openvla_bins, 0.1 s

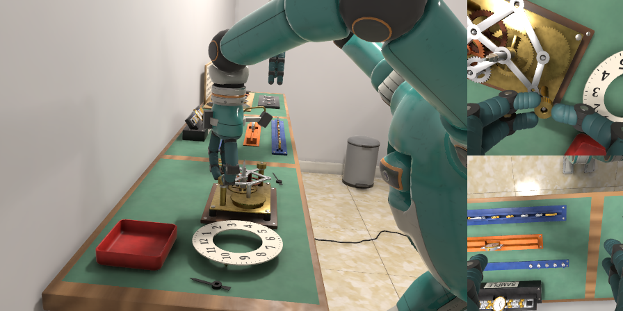R 117 -224 1224, -5 95 29, -8 29 -95, 126, tips 0 -75 146, 12 74 147, -12 74 147. L -17 47 803, -5 95 30, 24 30 -92, 11, tips 0 15 129, 12 -12 131, -12 -14 131. Base. Camera 355, 5 -95 -30

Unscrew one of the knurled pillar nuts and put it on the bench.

128 128 128 128 128 128 255 128 128 128 128 128 128 128 128 128 128 128 128 129 113 123 0 128 128 128 128 128 128 128 128 128 128 128 128
